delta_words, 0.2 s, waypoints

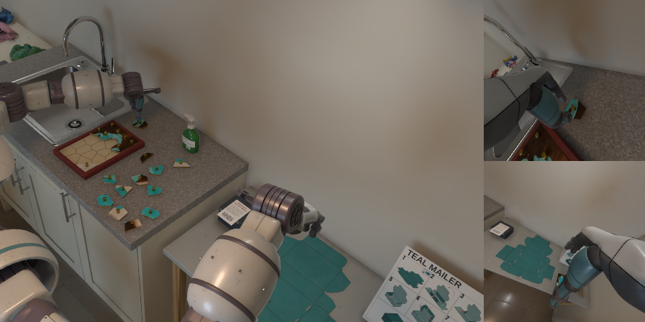R 208 931 758, 0 100 0, 72 0 70, 119, tips 21 -14 152, 30 130 154, 6 130 155. L -326 1306 1721, 2 100 -1, 27 -1 -96, 14, tips 21 -34 153, 23 -82 155, 9 -55 92. Base. Camera 2286, 6 66 74, 100 -10 0

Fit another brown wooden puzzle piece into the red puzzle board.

R left 1 tipaway 0t500500500i500500500m500500500 L right 4 down 14 away 8 ccw 6 tipleft 1 close 1t500500500i500500500m500500500 B500500500
